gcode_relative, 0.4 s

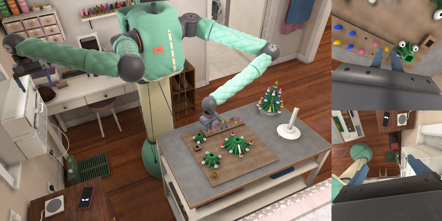R 289 -752 1393, 0 0 -100, 0 -100 0, 110. L 557 63 872, 1 0 -100, 10 -99 0, 24. Base. Camera 1425 -605 1977, -70 31 -65, 47 88 -9

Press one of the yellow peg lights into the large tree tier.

T1 G91 G1 X0.4 Y0.0 Z-0.1
T2 G91 G1 X-4.4 Y-1.1 Z-4.5
